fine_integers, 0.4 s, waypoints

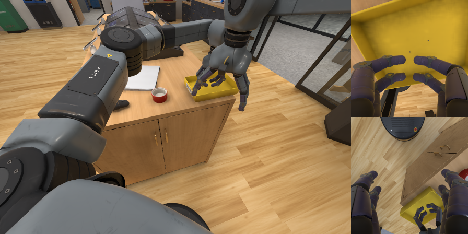R 529 76 183, 0 0 -100, 0 100 0, 151, tips 22 -87 176, 22 87 176, -22 87 176, -22 -87 176. L 776 171 55, 0 0 -100, 50 -87 0, 16, tips 22 17 156, 22 -18 156, -22 -18 156, -22 17 156. Camera 120 38 484, 59 32 -74, 47 -88 0
52941,7606,18294,-7,-31411,11,15130,2211,-8740,17601,2211,8720,17607,-2211,8721,17606,-2211,-8720,17607,77567,17136,5543,-30317,-8068,-13,1571,2210,1738,15608,2211,-1753,15581,-2211,-1755,15582,-2211,1739,15592

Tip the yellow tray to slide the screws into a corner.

52953,7589,18294,-9,-31411,2,15130,2211,-8739,17601,2211,8718,17607,-2211,8718,17607,-2211,-8718,17607,77519,17021,1964,-30335,-8059,-34,1561,2210,1731,15608,2211,-1789,15568,-2211,-1789,15568,-2211,1772,15577
